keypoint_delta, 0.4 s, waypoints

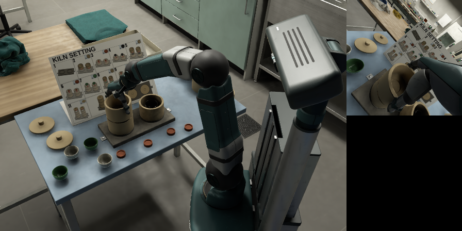R -217 859 1033, 0 100 0, -69 0 72, 96, tips 14 -10 123, 22 110 122, 4 106 125. Base. Camera 1006, 0 66 75, 100 0 0

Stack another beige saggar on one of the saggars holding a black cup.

R500504500t500497500i500503498m500503498
